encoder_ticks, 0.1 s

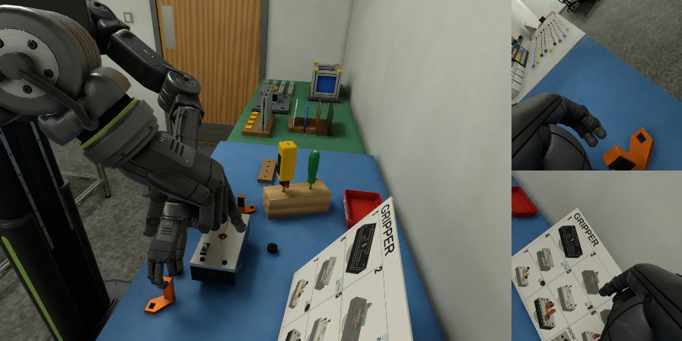R joints 66 70 -53 99 77 -69 11, 554 -362 348, 0 0 -100, 97 26 0, 60, tips 13 -11 103, 13 88 104, 5 37 62, -8 33 56, -18 33 50. L joints 60 -8 -93 62 76 -43 -23, 423 -226 86, 1 0 -100, 0 100 0, 32, tips 13 -17 104, 20 -62 105, 5 -62 105, -8 -34 55, -18 -32 50. Torso joints 877. Base. Camera 653 -596 570, -13 85 -51, 99 16 3
2801,2842,1448,3170,2927,1261,2168,60,13,-11,103,13,88,104,5,37,62,-8,33,56,-18,33,50,2735,1956,988,2759,2915,1562,1791,32,13,-17,104,20,-62,105,5,-62,105,-8,-34,55,-18,-32,50,877,0,0,2048

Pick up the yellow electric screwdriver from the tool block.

2801,2841,1448,3170,2926,1260,2168,60,13,-10,103,13,89,104,5,37,62,-8,34,55,-17,33,51,2783,2021,1008,2853,2917,1527,1841,56,13,-4,104,20,-75,105,5,-75,105,-9,-34,56,-18,-32,49,877,0,0,2048
